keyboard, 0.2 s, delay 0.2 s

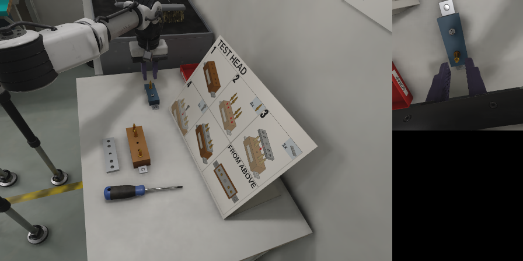R -91 537 671, 1 100 0, -94 1 -33, 23. Camera 617, 10 77 63, 99 -13 0

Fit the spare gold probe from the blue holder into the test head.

> d1 f13
